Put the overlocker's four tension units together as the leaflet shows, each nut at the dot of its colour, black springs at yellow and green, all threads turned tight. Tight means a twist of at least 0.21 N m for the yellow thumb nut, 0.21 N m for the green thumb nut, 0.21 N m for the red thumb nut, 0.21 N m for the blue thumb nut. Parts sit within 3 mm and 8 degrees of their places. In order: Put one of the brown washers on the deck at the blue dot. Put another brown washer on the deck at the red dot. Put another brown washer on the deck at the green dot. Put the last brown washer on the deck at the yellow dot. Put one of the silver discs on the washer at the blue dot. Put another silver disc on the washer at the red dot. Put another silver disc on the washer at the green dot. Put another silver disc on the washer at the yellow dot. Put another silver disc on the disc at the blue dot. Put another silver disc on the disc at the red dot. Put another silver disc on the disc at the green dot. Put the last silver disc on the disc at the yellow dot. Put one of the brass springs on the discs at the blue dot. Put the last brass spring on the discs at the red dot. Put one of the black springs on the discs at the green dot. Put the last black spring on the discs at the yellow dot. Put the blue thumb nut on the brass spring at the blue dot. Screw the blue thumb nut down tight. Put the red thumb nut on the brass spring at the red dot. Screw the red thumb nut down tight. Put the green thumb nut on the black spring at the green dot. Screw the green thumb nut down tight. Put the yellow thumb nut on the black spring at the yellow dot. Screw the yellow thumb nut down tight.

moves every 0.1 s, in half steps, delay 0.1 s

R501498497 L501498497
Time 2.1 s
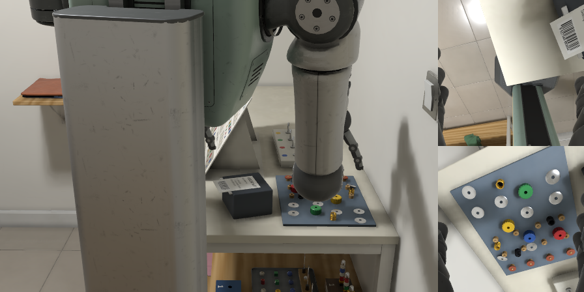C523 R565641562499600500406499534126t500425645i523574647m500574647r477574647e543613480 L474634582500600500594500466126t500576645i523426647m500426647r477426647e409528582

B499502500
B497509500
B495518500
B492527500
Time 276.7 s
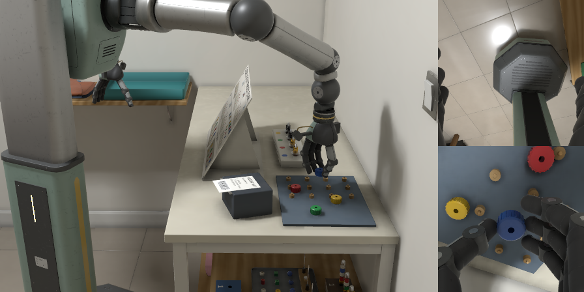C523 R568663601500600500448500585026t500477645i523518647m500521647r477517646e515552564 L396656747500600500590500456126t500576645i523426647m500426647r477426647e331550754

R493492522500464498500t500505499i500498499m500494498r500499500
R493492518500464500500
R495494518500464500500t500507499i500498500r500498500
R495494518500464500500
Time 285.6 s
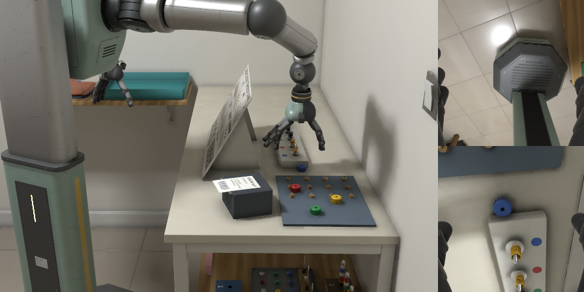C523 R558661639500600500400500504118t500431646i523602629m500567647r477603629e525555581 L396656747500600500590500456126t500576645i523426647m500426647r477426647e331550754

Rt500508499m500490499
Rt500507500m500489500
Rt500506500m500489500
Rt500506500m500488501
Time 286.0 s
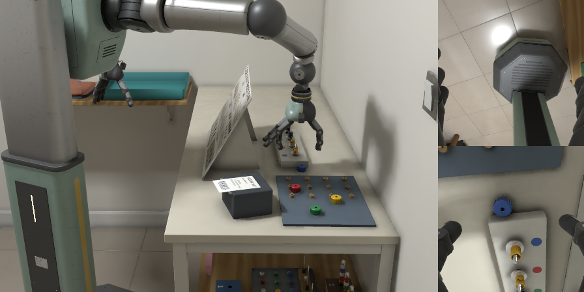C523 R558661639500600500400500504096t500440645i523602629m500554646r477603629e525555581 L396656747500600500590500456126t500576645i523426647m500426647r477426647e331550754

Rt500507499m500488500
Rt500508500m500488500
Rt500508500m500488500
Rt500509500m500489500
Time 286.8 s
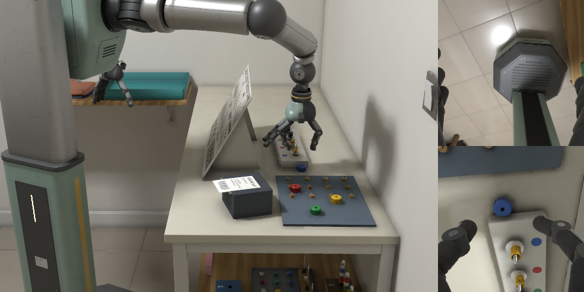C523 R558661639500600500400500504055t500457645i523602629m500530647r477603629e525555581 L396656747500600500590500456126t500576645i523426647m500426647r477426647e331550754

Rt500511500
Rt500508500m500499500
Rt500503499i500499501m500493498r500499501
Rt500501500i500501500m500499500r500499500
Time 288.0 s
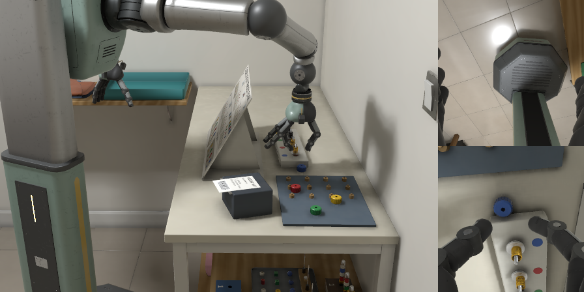C523 R558662639500600500400500504036t500472645i523599632m500525646r477602629e525555582 L396656747500600500590500456126t500576645i523426647m500426647r477426647e331550754

R506518510500496498500i500504496
R508518508500496498500i500504496
R506518508500496500500
R504520506500496500500
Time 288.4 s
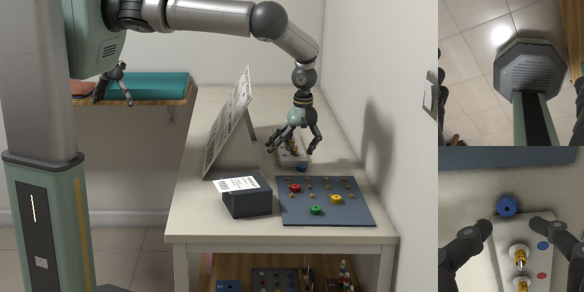C523 R560666641500600500400500501036t500472645i523599633m500526646r477602629e526557585 L396656747500600500590500456126t500576645i523426647m500426647r477426647e331550754

R502522504
R500520502500498500500i500504496
R498512500
R498506500
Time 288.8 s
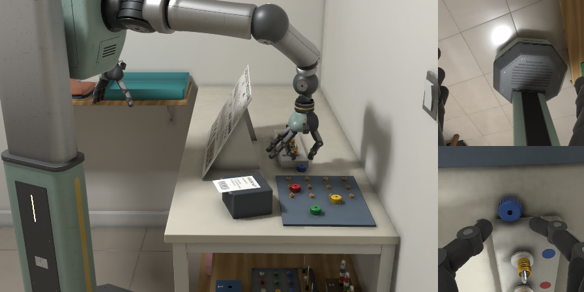C523 R561671642500600500400500499036t500472645i523598633m500526646r477602629e527559588 L396656747500600500590500456126t500576645i523426647m500426647r477426647e331550754

hold
Ri500504496
R496498498
hold
Ri500506494
hold
R498498498508498500500
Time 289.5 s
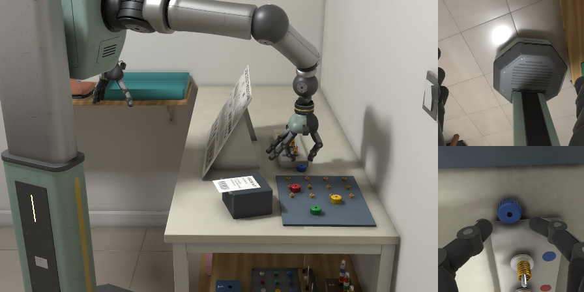C523 R561672642500600500400500499036t500472645i523598633m500526646r477602629e528560589 L396656747500600500590500456126t500576645i523426647m500426647r477426647e331550754

R498496496520498499500i500504496
R498496494528496501500
R498496494534496501500
R498498494538496500500
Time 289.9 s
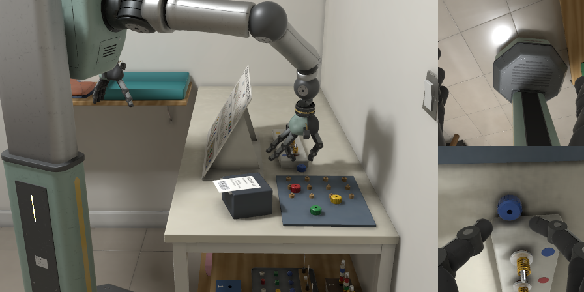C523 R561672642500600509400500498036t500472645i523599632m500526646r477602629e526557583 L396656747500600500590500456126t500576645i523426647m500426647r477426647e331550754

R498498494540496500500
R498498494538498502500i500504496
R498500496534498503500
R498500496528498501500
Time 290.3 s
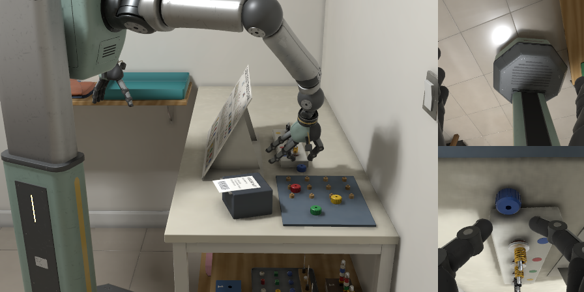C523 R561672641497592539400499495036t500472645i523598633m500526646r477602629e522552574 L396656747500600500590500456126t500576645i523426647m500426647r477426647e331550754

R498498496520498499500
R498496496510498500500i500504496
hold
hold
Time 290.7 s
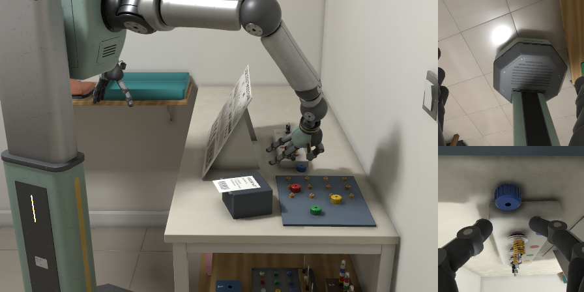C523 R561672641496585552400500493036t500472645i523598633m500526646r477602629e521551573 L396656747500600500590500456126t500576645i523426647m500426647r477426647e331550754

hold
R498508500i500506494
R498518500
R498522498i500504496
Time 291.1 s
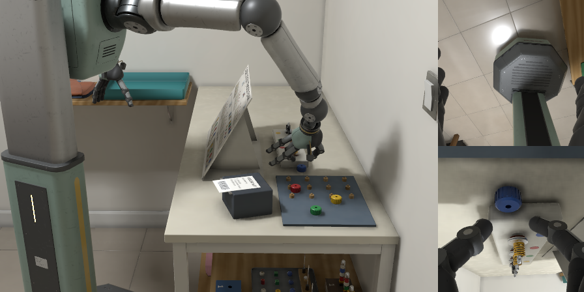C523 R561673641496585552400500493036t500472645i523598633m500526646r477602629e521552573 L396656747500600500590500456126t500576645i523426647m500426647r477426647e331550754

R498522498i500504496
R498522500
R498518500i500504496
R498512500
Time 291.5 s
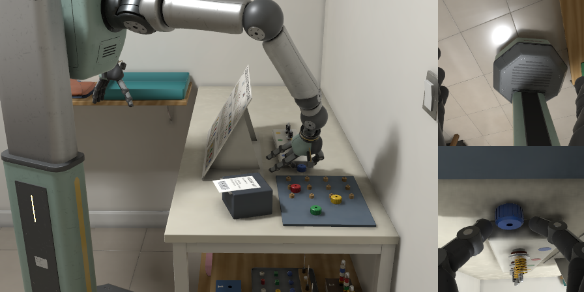C523 R561678641496585552400500493036t500472645i523598633m500526646r477602629e523554576 L396656747500600500590500456126t500576645i523426647m500426647r477426647e331550754

R498508498
hold
Ri500504496
Rt500499500
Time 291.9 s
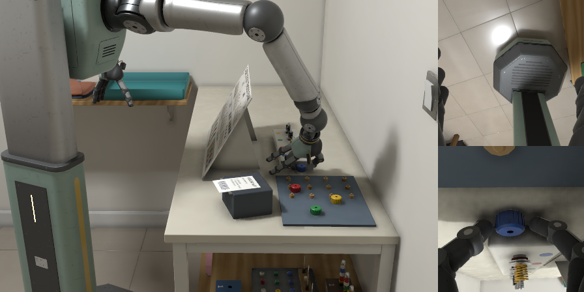C523 R561680641497585552400500493036t500472645i523598633m500526646r477602629e523556577 L396656747500600500590500456126t500576645i523426647m500426647r477426647e331550754

Rt500503500m500497500
Rt500504500m500496500
Rm500496500
R496502498t500504500i500505496m500496500
Rt500505500m500496500
Rm500496500
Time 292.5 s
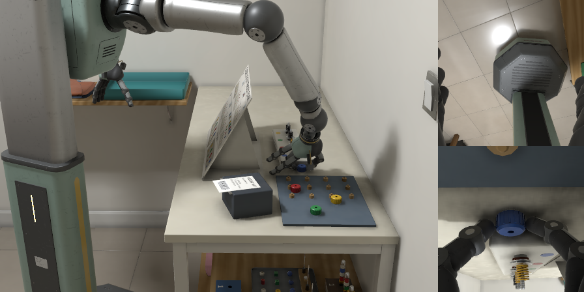C523 R562680641497585552400501493030t500474645i523598633m500522646r477602629e523556577 L396656747500600500590500456126t500576645i523426647m500426647r477426647e331550754

R494502500500500502500t500505500m500496500
Rt500502499m500498499
Rt500505499i500499500m500493498r500497503
Rt500507498i500495504m500491497r500494505
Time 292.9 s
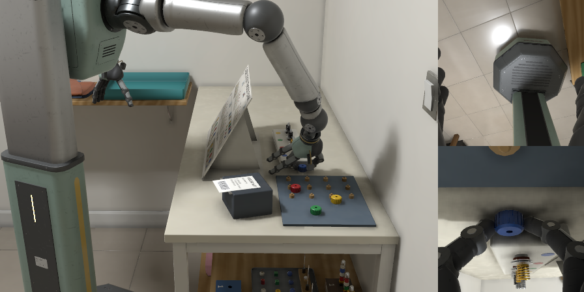C523 R562680641497585552400501493027t500475645i523602630m500520647r477602629e523556577 L396656747500600500590500456126t500576645i523426647m500426647r477426647e331550754

R492500498i500492506r500494505
R492494498t500508498i500493505m500492497r500494505
R494486498i500496503r500494505
R498478500i500498502m500491497r500493505
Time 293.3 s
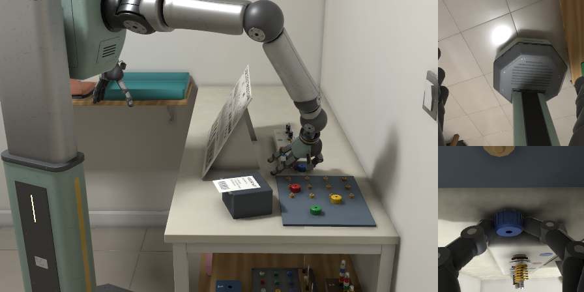C523 R561680641497585552400500493025t500476645i523593637m500518646r477597633e523555577 L396656747500600500590500456126t500576645i523426647m500426647r477426647e331550754

R498472500t500506499m500492498r500493505
R498468500t500503499i500503498m500495499r500494504
R498466500i500504497r500497502
R498466498i500504497r500500499
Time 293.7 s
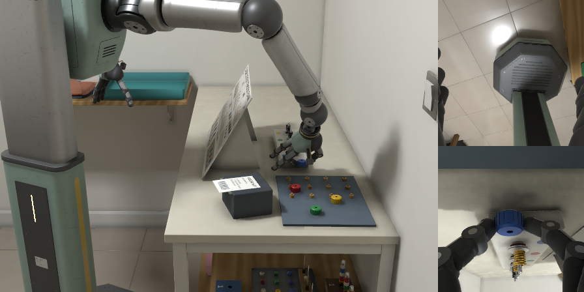C523 R561675641496585552400500493025t500477645i523590640m500519647r477589640e522553574 L396656747500600500590500456126t500576645i523426647m500426647r477426647e331550754

R496474498i500503497
R498486500
hold
hold
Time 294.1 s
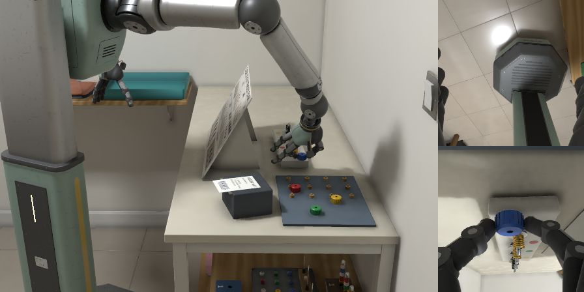C523 R561670641496585552400500493025t500476645i523590639m500519647r477589639e520550572 L396656747500600500590500456126t500576645i523426647m500426647r477426647e331550754

Ri500506496r500502500
R500494500496494498500
R504490500490484498500
R508488502484476499500r500502498
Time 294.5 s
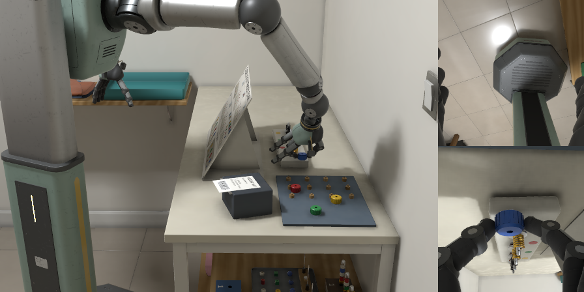C523 R562669641495586550401500490025t500476645i523593637m500519647r477592638e520550572 L396656747500600500590500456126t500576645i523426647m500426647r477426647e331550754

R508488502482474497500r500504497
R508488502482474495500
R510488502482474495500r500500499
R510490504482474495500r500500499
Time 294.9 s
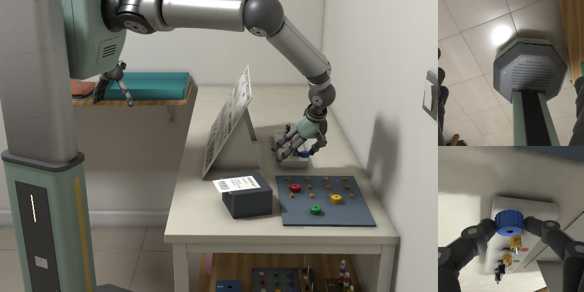C523 R564667641489592537404500471025t500476645i523594636m500519647r477595635e523552576 L396656747500600500590500456126t500576645i523426647m500426647r477426647e331550754

R510492508482472493500
R510492508484472491500r500498502
R510494508484472491500
R510494508482472491500
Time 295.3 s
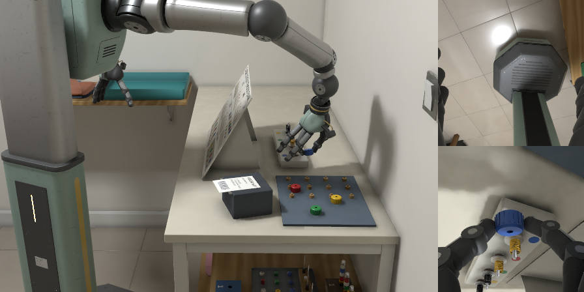C523 R567666642488597523412500452025t500476645i523594636m500519647r477594636e525556582 L396656747500600500590500456126t500576645i523426647m500426647r477426647e331550754

R510494510484470489500r500499500
R510496510483470487500r500502499
R512496509483472487500
R510496510485472487500r500499500
